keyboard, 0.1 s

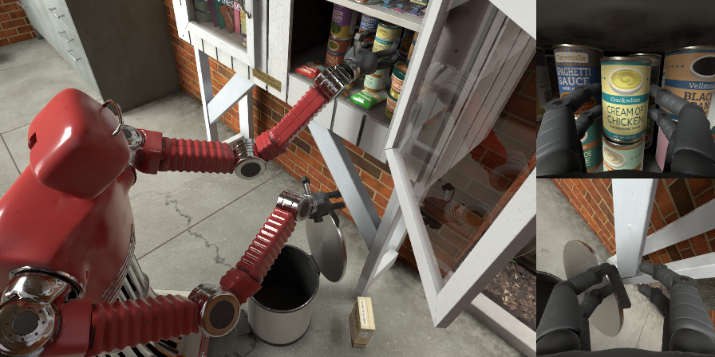R 209 846 726, 58 61 54, 76 -64 -10, 38, tips 18 -27 146, 18 27 146, -18 27 146, -18 -27 146. L 341 419 977, 73 -19 66, 67 0 -74, 62, tips 18 38 147, 18 -40 146, -18 -40 146, -18 40 146. Camera 1522, 0 71 71, 100 -1 0

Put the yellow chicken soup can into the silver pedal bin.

L> x18 thumb 0 -12 -6 index 0 17 -9 middle 0 17 -9 ring 0 -17 -9
